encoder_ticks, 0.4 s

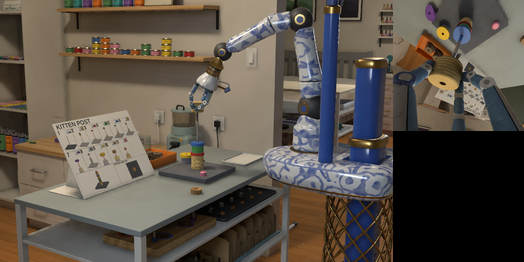R joints 15 4 35 115 -5 35 -83, 506 148 295, 42 14 -89, -27 96 2, 36, tips 0 -56 150, 9 6 147, -9 6 147. Torso joints 510. Base. Camera -749 2000 620, 55 -81 -19, -83 -56 0
2215,2095,2441,3360,1989,2445,1106,36,0,-56,150,9,6,147,-9,6,147,510,0,0,2048

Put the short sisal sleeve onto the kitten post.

2211,2105,2439,3374,1978,2420,1116,21,0,-49,150,7,1,145,-7,2,145,510,0,0,2048
